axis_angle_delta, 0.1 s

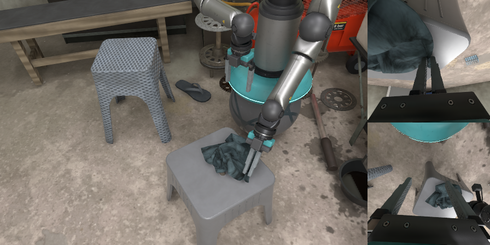R 276 22 483, 0 0 -100, 0 100 0, 80. L 464 216 316, 53 6 -85, -13 99 -1, 8. Camera 962 473 1158, -45 -51 -73, -69 72 -8

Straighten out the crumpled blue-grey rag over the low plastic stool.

right position: 0.0 0.0 0.0
left position: -0.1 0.0 -0.1; gripper: 0.3
